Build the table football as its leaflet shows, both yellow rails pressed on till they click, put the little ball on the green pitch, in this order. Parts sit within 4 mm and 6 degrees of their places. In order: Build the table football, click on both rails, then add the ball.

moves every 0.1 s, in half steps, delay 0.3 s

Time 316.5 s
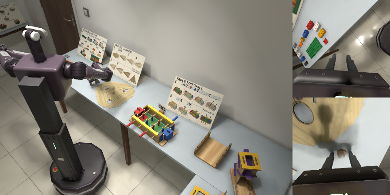C543 R361860689477593527423500436046e415773609 L287828669507591542504542409033e219726624

R503498497500500500460
R500498497500500500460
hold
R500498497500500500469
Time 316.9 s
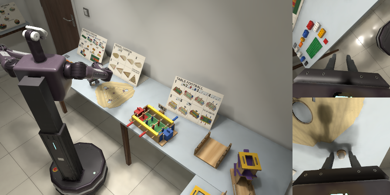C543 R361861690477593527423500436046e415773609 L287828669507591542504542409033e219726624

hold
hold
hold
hold
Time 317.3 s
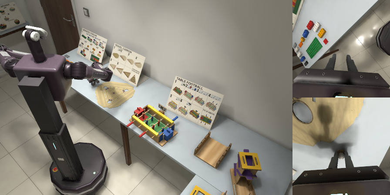C543 R361860690477593527423500436019e415773609 L287828669507591542504542409033e219726624

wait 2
R502486499
R503472495
R515454481500500497500
R531448462500500494500
R551460443502502493500
R563478426504502489500
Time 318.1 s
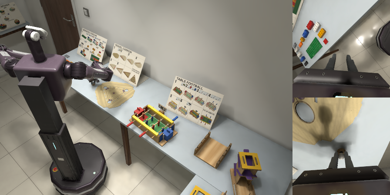C543 R361857689477593527423500436019e418771607 L287828669507591542504541409033e219726624

R569488421505504485500
R571488420505504485500
R569488421505504485500
R569488421504504483500
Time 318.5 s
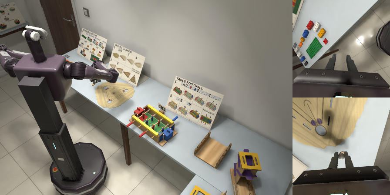C543 R371849678483594529423506437019e429770599 L287828669507591542504542409033e219726624

R569490421501502486500e549458447
R568490420499502490500
R568488420496500493500
R567488418495500491500
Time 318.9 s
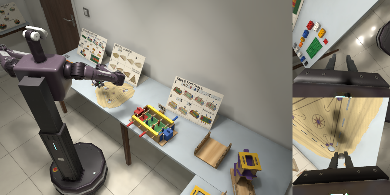C543 R386847660496594533422518440019e443764585 L287828669507591542504542409033e219726624

R567488418495500491500
R567490418495500491500
R568488420495500491500
R568488420494500490500
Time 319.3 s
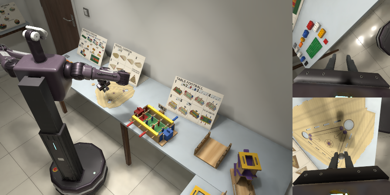C543 R402844642503595532423522440019e453752571 L287828669507591542504542409033e219726624

R567488418494500490500
R567488418492500491500
R569488418492500491500
R572488421491500489500
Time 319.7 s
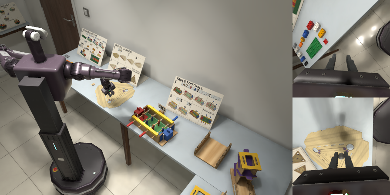C543 R417842624510596528425525439019e457736558 L287828669507591542504542409033e219726624

R572488421489500491500
R572488421489500491500
R573488423491500492500e483442475
R575488424489500494500
